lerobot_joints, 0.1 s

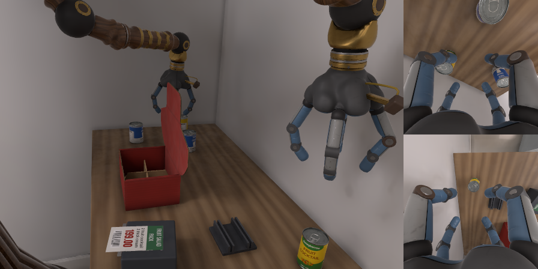R joints 48 76 -109 59 86 -60 -121, 812 -491 277, 11 0 -99, -70 71 -7, 93, tips 0 -57 179, 56 0 179, 0 57 179, -56 0 179. L joints -38 37 76 72 -41 -85 51, 673 305 132, -6 7 -100, -16 -98 -6, 94, tips 0 57 179, 57 0 179, 0 -57 179, -56 0 179. Torso joints 689. Base. Camera 376 -928 532, 31 88 -37, 95 -31 6
{"right_j1.pos": 48.2, "right_j2.pos": 76.4, "right_j3.pos": -109.3, "right_j4.pos": 58.7, "right_j5.pos": 86.2, "right_j6.pos": -60.4, "right_j7.pos": -120.6, "right_grip.pos": 48, "right_thumb_x.pos": 0.0, "right_thumb_y.pos": -56.5, "right_thumb_z.pos": 178.8, "right_index_x.pos": 56.4, "right_index_y.pos": -0.1, "right_index_z.pos": 178.7, "right_middle_x.pos": 0.0, "right_middle_y.pos": 56.6, "right_middle_z.pos": 178.9, "right_ring_x.pos": -56.2, "right_ring_y.pos": -0.2, "right_ring_z.pos": 179.2, "left_j1.pos": -38.3, "left_j2.pos": 36.7, "left_j3.pos": 76.3, "left_j4.pos": 72.4, "left_j5.pos": -40.9, "left_j6.pos": -84.6, "left_j7.pos": 50.9, "left_grip.pos": 48, "left_thumb_x.pos": 0.0, "left_thumb_y.pos": 56.9, "left_thumb_z.pos": 178.7, "left_index_x.pos": 56.6, "left_index_y.pos": 0.0, "left_index_z.pos": 178.7, "left_middle_x.pos": 0.0, "left_middle_y.pos": -56.6, "left_middle_z.pos": 178.6, "left_ring_x.pos": -56.1, "left_ring_y.pos": 0.1, "left_ring_z.pos": 178.8, "t1.pos": 689.0, "forward.pos": 0.0, "left.pos": 0.0, "turn_left.pos": 0.0}

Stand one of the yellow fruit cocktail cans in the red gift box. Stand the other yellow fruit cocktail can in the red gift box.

{"right_j1.pos": 48.2, "right_j2.pos": 76.4, "right_j3.pos": -109.4, "right_j4.pos": 58.7, "right_j5.pos": 86.1, "right_j6.pos": -60.2, "right_j7.pos": -120.5, "right_grip.pos": 48, "right_thumb_x.pos": 0.0, "right_thumb_y.pos": -56.6, "right_thumb_z.pos": 178.8, "right_index_x.pos": 56.5, "right_index_y.pos": -0.1, "right_index_z.pos": 178.6, "right_middle_x.pos": -0.1, "right_middle_y.pos": 57.1, "right_middle_z.pos": 178.8, "right_ring_x.pos": -56.4, "right_ring_y.pos": -0.3, "right_ring_z.pos": 179.1, "left_j1.pos": -34.7, "left_j2.pos": 36.6, "left_j3.pos": 72.7, "left_j4.pos": 69.9, "left_j5.pos": -40.3, "left_j6.pos": -83.2, "left_j7.pos": 42.6, "left_grip.pos": 48, "left_thumb_x.pos": 0.0, "left_thumb_y.pos": 56.4, "left_thumb_z.pos": 179.2, "left_index_x.pos": 56.4, "left_index_y.pos": 0.0, "left_index_z.pos": 178.7, "left_middle_x.pos": 0.0, "left_middle_y.pos": -56.4, "left_middle_z.pos": 178.7, "left_ring_x.pos": -56.5, "left_ring_y.pos": 0.1, "left_ring_z.pos": 178.8, "t1.pos": 689.0, "forward.pos": -0.2, "left.pos": 0.0, "turn_left.pos": 0.0}
